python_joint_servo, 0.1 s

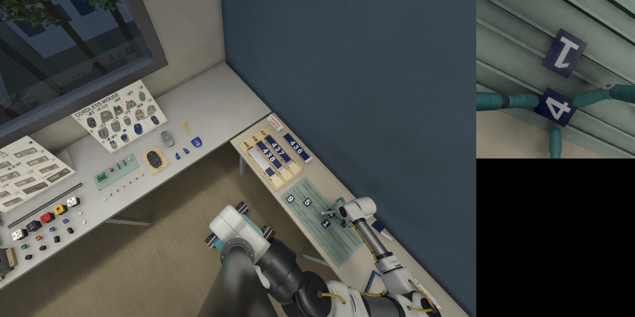R joints 64 59 -97 111 69 -68 -22, 460 -279 -11, -6 5 -100, 20 98 4, 46, tips 0 -29 167, 25 14 168, -25 15 168. Torso joints 454. Base. Camera 20 29 1146, 26 25 -93, 69 -72 -1
arm.servo_j([1.111, 1.023, -1.693, 1.943, 1.205, -1.183, -0.376])
arm.gripper.move(0.046)
arm.move_thumb(0.000, -0.029, 0.167)
arm.move_index(0.025, 0.014, 0.168)
arm.move_middle(-0.025, 0.015, 0.168)
torso.move(0.454)
base.move(0.000, 0.000, 0.000)

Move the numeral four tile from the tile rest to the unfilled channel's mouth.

arm.servo_j([1.101, 1.015, -1.694, 1.926, 1.209, -1.172, -0.384])
arm.gripper.move(0.045)
arm.move_thumb(0.000, -0.029, 0.168)
arm.move_index(0.026, 0.014, 0.168)
